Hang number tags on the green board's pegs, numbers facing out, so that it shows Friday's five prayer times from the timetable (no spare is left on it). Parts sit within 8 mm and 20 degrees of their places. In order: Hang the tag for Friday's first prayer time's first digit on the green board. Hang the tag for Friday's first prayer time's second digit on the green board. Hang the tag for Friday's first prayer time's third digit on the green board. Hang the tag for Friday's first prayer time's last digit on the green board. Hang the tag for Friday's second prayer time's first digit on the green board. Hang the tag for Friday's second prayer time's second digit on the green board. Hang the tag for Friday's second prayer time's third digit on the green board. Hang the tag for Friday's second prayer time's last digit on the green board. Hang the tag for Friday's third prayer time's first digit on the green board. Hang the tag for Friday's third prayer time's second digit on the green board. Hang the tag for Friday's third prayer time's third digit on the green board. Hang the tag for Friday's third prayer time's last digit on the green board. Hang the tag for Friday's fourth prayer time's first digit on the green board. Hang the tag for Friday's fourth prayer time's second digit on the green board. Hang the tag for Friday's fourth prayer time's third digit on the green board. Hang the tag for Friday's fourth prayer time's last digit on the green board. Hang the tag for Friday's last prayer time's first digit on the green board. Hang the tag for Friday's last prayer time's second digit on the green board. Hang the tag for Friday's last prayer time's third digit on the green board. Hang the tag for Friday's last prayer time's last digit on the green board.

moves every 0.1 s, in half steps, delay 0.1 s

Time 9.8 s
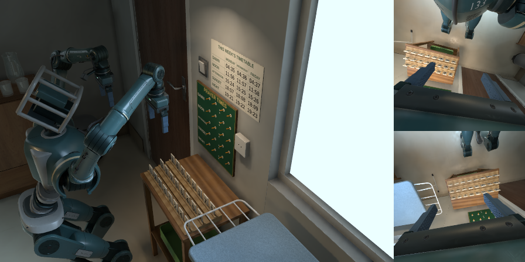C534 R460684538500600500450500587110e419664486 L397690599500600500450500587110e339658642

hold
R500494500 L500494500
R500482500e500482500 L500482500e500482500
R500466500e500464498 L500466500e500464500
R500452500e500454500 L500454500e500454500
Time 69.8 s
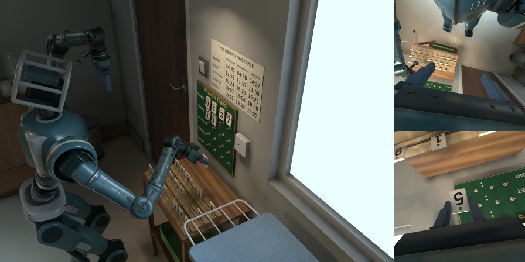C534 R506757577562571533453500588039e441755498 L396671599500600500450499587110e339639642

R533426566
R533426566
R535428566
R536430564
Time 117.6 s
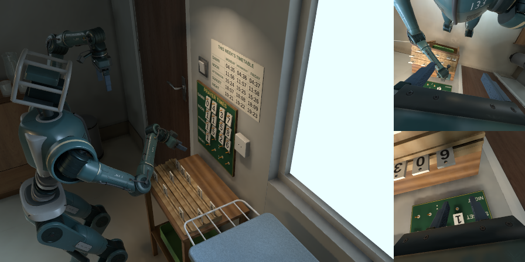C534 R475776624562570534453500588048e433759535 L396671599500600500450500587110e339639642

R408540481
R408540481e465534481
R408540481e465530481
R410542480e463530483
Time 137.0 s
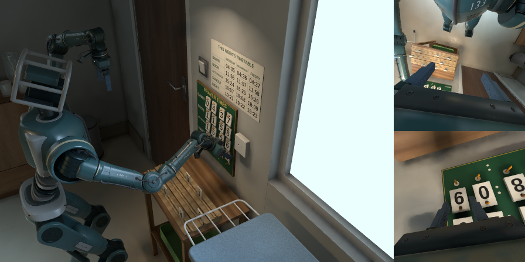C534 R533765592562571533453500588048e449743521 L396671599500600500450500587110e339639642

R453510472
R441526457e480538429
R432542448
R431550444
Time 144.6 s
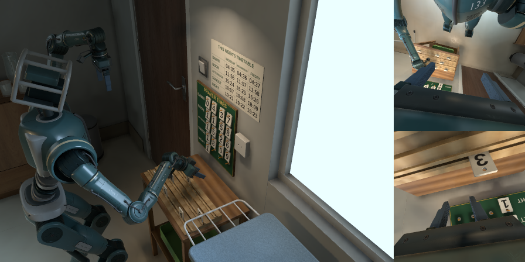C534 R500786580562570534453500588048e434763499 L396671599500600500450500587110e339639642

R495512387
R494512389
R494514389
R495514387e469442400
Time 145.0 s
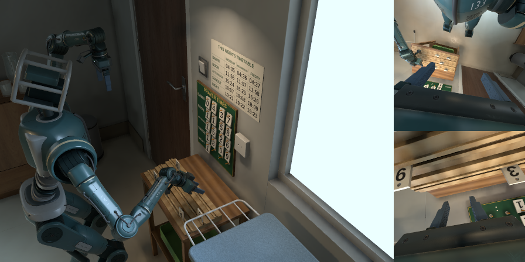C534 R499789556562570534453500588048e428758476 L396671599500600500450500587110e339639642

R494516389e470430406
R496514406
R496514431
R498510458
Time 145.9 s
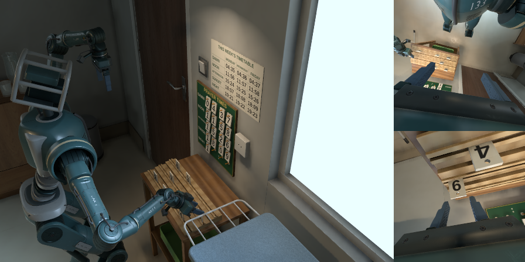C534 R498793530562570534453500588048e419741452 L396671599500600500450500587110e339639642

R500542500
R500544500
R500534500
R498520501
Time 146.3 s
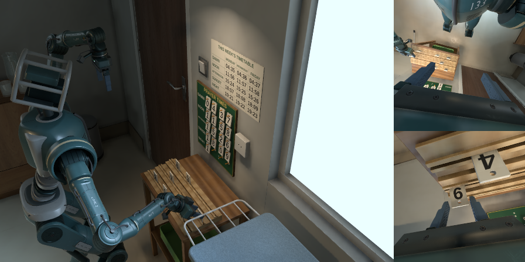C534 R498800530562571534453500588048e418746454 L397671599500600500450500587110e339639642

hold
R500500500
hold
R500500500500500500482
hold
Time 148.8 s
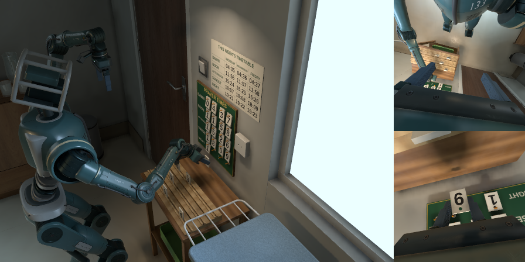C534 R508783608562571533453500588039e438758522 L396671599500600500450499587110e339639642

R520492554
R512498526
hold
hold
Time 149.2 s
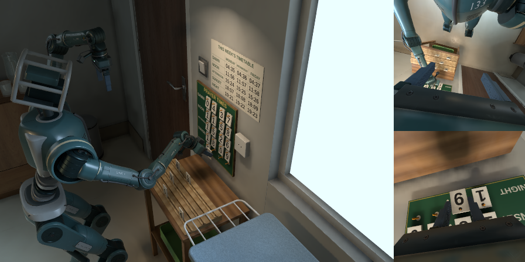C534 R511781618562571533453500588039e439752536 L396671599500600500450499587110e339639642

hold
hold
hold
R508500502
R514500503
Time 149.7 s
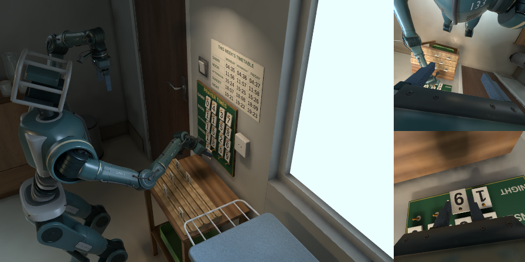C534 R511782618562571534453500588039e439752535 L396671599500600500450499587110e339639642

R517498508
R520500511
R521502514
R520504511
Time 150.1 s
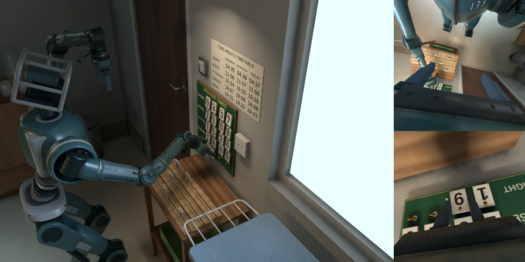C534 R515782620562571534453500588039e440749538 L396671599500600500450499587110e339639642

hold
R503500503
hold
hold
R502500500500500500510
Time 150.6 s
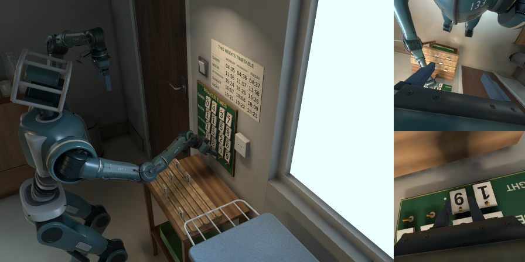C534 R517782621562571534453500588039e440747541 L396671599500600500450499587110e339639642

R502500500500500500509
hold
R499500504
R496500501
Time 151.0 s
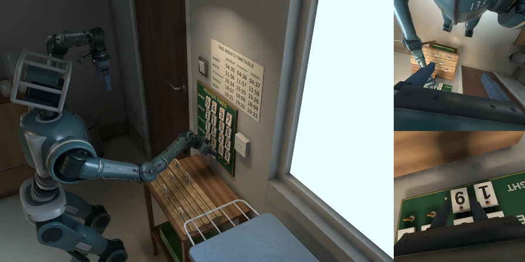C534 R518782620562571533453500588047e440747541 L396671598500600500450499587110e339639642

R481500493
R462502480
R432506473
R409512469e479554441
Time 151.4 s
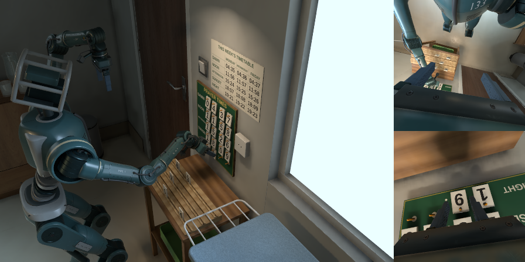C534 R513782619562571534453500588048e439751537 L396671599500600500450500587110e339639642

R396516470e473554444
R395518474e468550453
R395520476e464546460
R393518476e464542464
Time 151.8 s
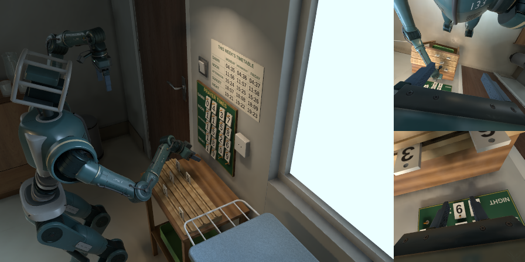C534 R493785613562570534453500588048e434762525 L396671599500600500450500587110e339639642

R393520476e461538468
R395522476e460534472
R394522478e457532475
R394522478e456532479
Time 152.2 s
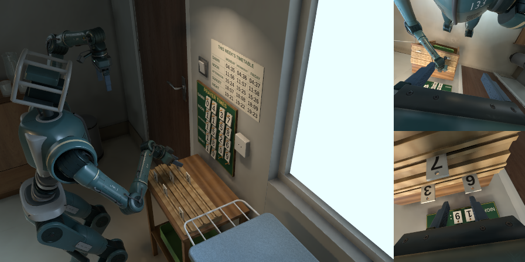C534 R470788608562570534453500588048e425771518 L396671599500600500450500587110e339639642

R394522478e455530481
R400524479e455526483
R423522485e462518487
R449520491e473512491
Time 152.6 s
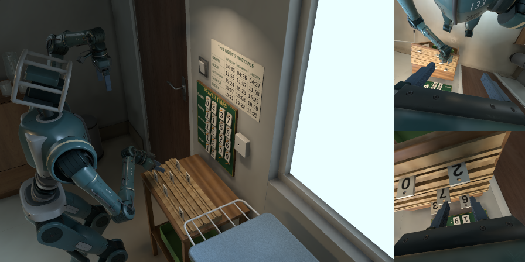C534 R447793603562570534453500588048e416777513 L396671599500600500450500587110e339639642

R472512495
hold
hold
hold
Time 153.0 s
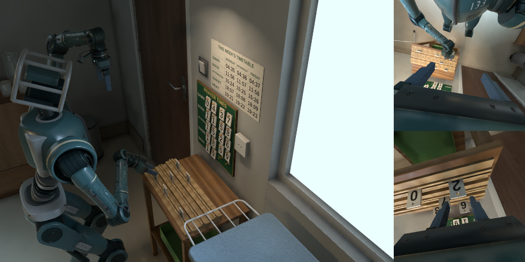C534 R440795602562571534453500588048e412779512 L396671599500600500450499587110e339639642

R502522500
R502542500
R500544500
R500534500
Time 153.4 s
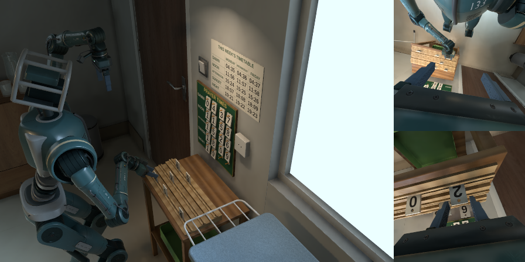C534 R440801602562571533453500588048e411779511 L396671599500600500450500587110e339639642

R500520500
hold
R500502500
hold
R500500500500500500482
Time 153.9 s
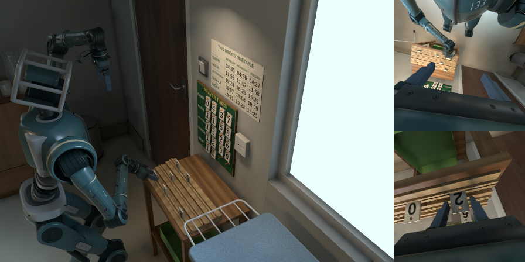C534 R440805602562571534453500588048e410780510 L396671599500600500450500587110e339639642

hold
hold
hold
R500496500
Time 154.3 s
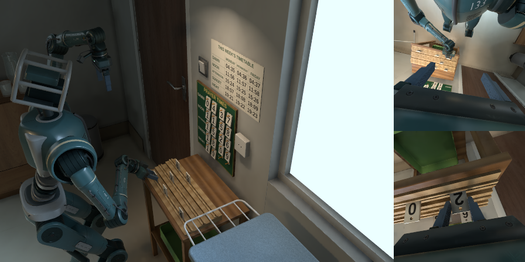C534 R440805602562571534453500588039e410780510 L396671599500600500450500587110e339639642

R500480500
R502460499
R519434498e527488515
R542420498
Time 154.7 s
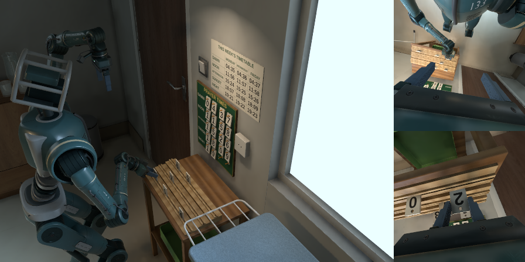C534 R441799602562571534453500588039e411779510 L396671599500600500450500587110e339639642

R569428494
R590444493
R602460494
R606472495
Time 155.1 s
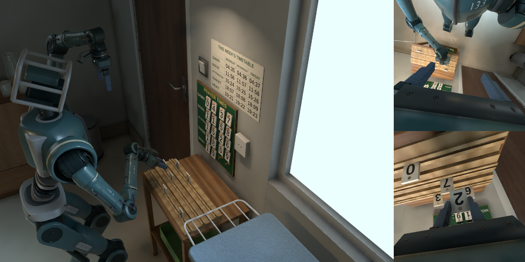C534 R457784601562571534453500588039e420775513 L396671599500600500450500587110e339639642

R609482494e544468496
R609488494e544466498
R610492496e538468503
R610494498e535468509
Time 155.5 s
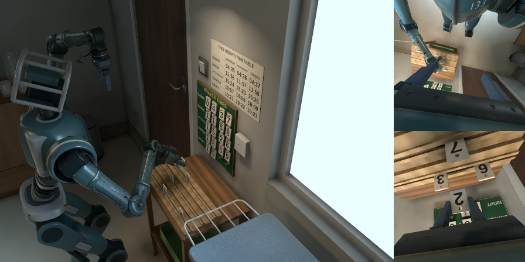C534 R481781600562571533453500588039e429768513 L396671599500600500450499587110e339639642

R609498500e534468514
R611500501e532466520
R608502504e532464530
R603504509e530460538
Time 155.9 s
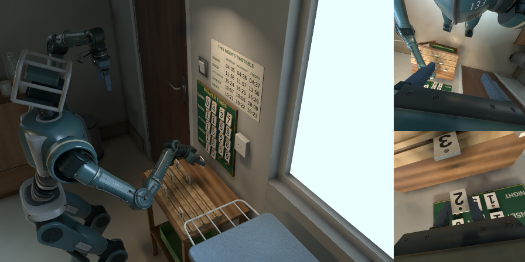C534 R505781600562571533453500588039e437761516 L396671599500600500450499587110e339639642

R580504511
R555502511
R527502509
hold
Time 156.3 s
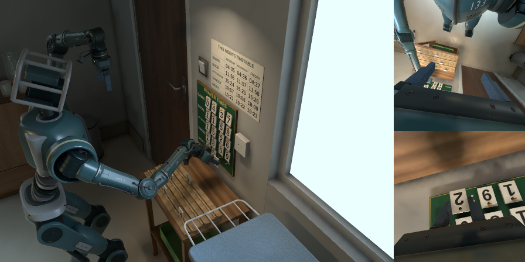C534 R520781602562571534453500588039e442753523 L396671599500600500450499587110e339639642

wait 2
R500500500
hold
R501500502
R507500504
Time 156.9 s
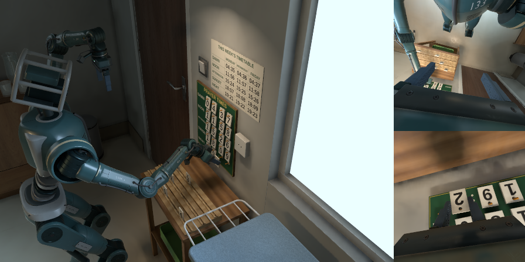C534 R521782602562571534453500588039e442753524 L396671599500600500450500587110e339639642

R513500507
R516500510
R520500511
R522502512
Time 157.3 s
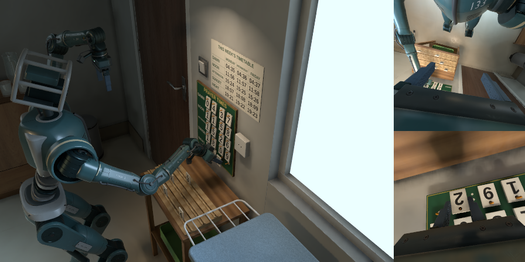C534 R523782604562571534453500588039e443751527 L396671599500600500450500587110e339639642

R517504508
hold
hold
hold
R500500500500502500510
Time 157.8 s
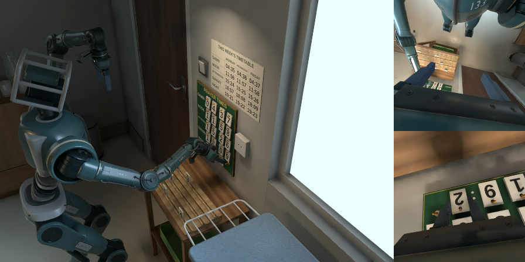C534 R526782605562571534452500588039e443749530 L396671599500600500450499587110e339639642

R500500500500502500509
hold
hold
R491502496
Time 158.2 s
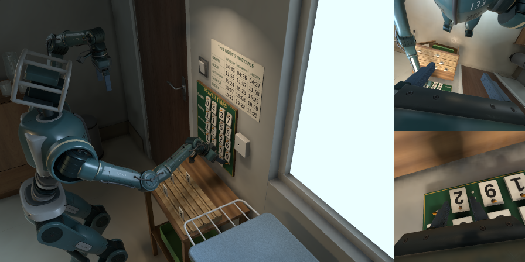C534 R526782605562571533453500588048e443749530 L396671599500600500450499587110e339639642

R472502487
R447504474
R419508468
R401514465
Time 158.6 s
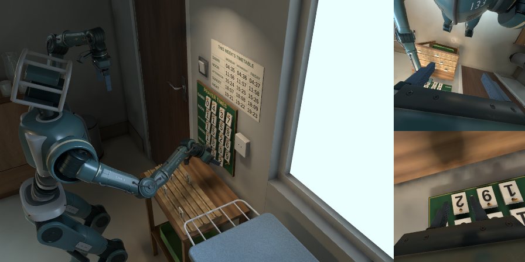C534 R518782601563571533453500588048e441753524 L397671599500600500450500587110e339639642

R395518468e467546434
R394520470
R396522470
R412524474
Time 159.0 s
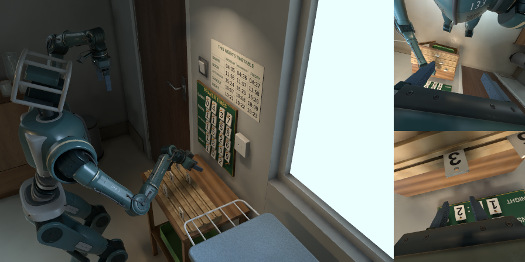C534 R493786594563570533453500588048e432766508 L396671599500600500450500587110e339639642

R437524480
R464518489
R484508496
hold
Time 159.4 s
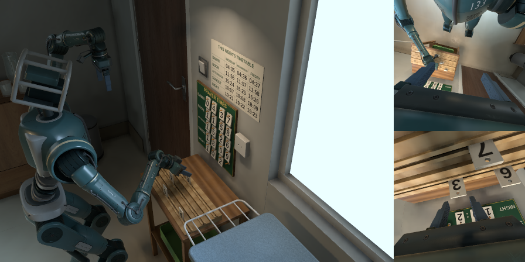C534 R483790591563571533453500588048e427769503 L396671599500600500450500587110e339639642

hold
R502522500
R501542502
R500544502
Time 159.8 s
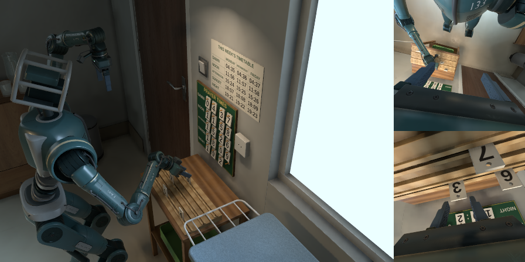C534 R483793591562571533453500588048e427770503 L396671599500600500450500587110e339639642

R500534500
R500520500
hold
hold
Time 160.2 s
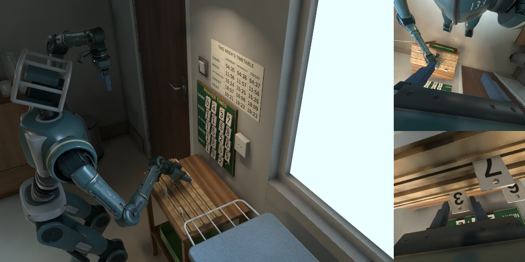C534 R483799591562571533453500588048e425771503 L396671599500600500450500587110e339639642

hold
R500500498500500500482
hold
hold
hold
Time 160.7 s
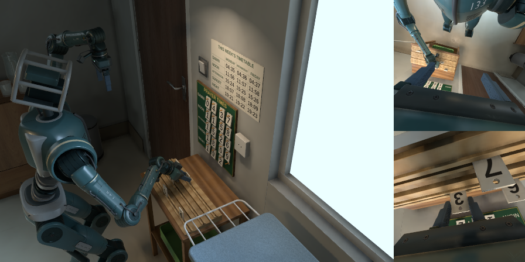C534 R483799591562571533453500588039e425771503 L396671599500600500450500587110e339639642

R500490500
R498470500
R519456498
R553456494
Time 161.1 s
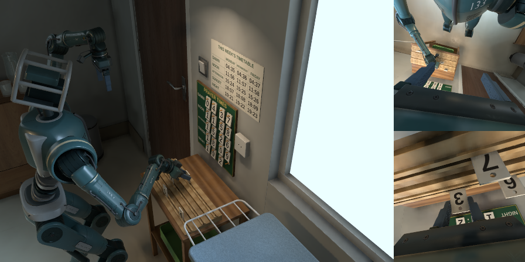C534 R485794591562571533453500588039e426770503 L396671599500600500450500587110e339639642

R582460491e543464509
R593466492e545462511
R597472493
R597476493
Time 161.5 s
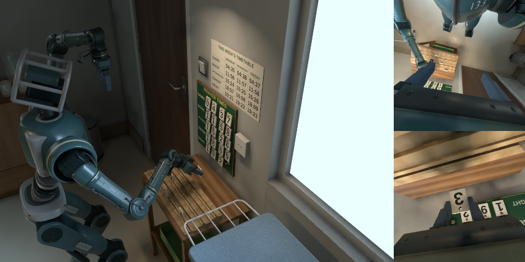C534 R501787589562571533453500588039e433764505 L396671599500600500450499587110e339639642

R594476496
R593478498
R580484501
R556490506
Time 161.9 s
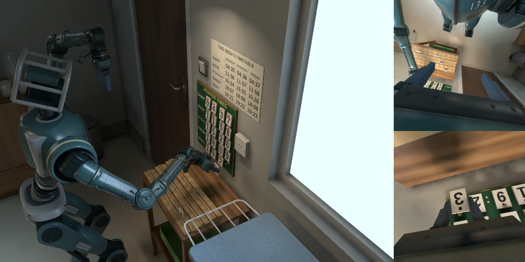C534 R521782589562571533453500588039e441756511 L396671599500600500450499587110e339639642

R532496506
R514498503
hold
hold
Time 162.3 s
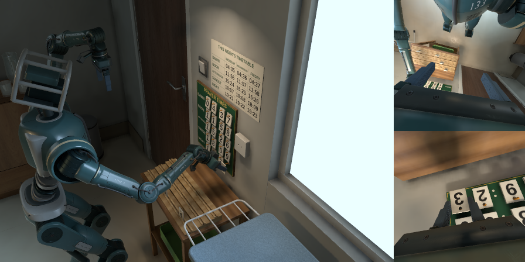C534 R528782589562571533453500588039e444752516 L396671599500600500450499587110e339639642

hold
R503500503
R509500506
R514500510
R518500511
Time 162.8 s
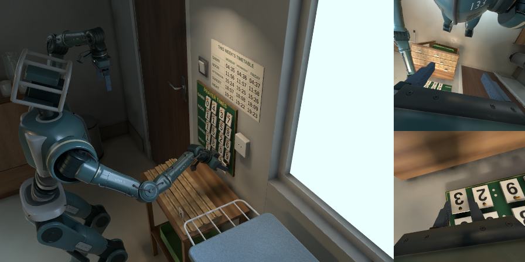C534 R529782591562571533453500588039e444751518 L396671599500600500450499587110e339639642

R520500511
R518502509
R511502505
hold
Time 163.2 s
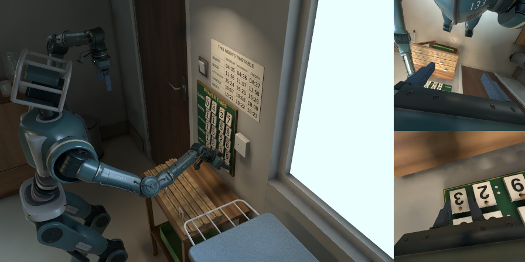C534 R533782592562571533453500588039e445749521 L396671599500600500450499587110e339639642

hold
R500500500500500500510
R500500500500500500509
hold
hold
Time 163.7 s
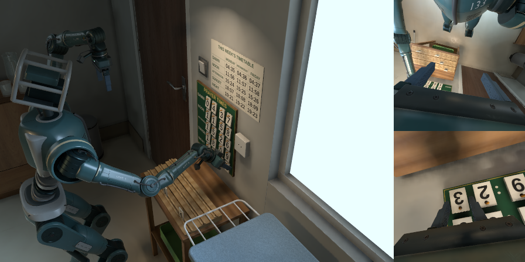C534 R533782592562571533453500588049e445749522 L396671599500600500450499587110e339639642

R496502499
R482502489
R463498476
R446490454
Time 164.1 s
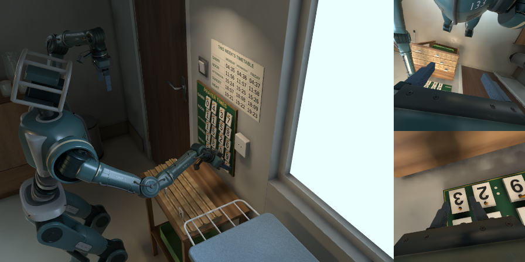C534 R531782592562571533453500588048e445750520 L397671599500600500450500587110e339639642

R437482431e482526405
R445476412
R460474402
R476474395
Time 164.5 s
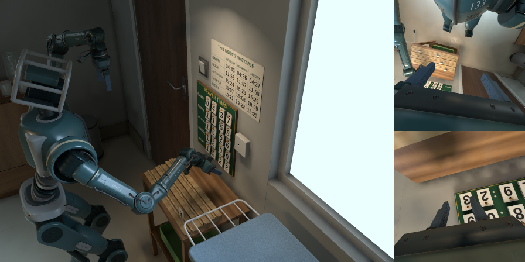C534 R519778578563570533453500588048e441756501 L396671599500600500450500587110e339639642

R488474396
R498478417
R502484443
R501492471
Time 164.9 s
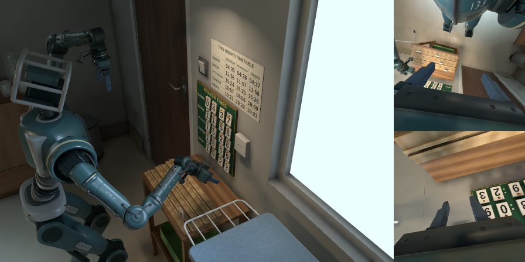C534 R516773558563570534453500588048e437753482 L396671599500600500450500587110e339639642

hold
hold
R502500500498500500500
hold
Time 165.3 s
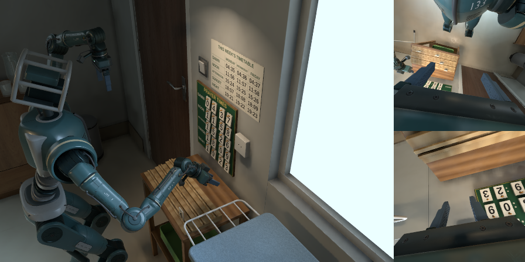C534 R516772554562571534453500588048e436752479 L396671599500600500450500587110e339639642

hold
hold
hold
hold
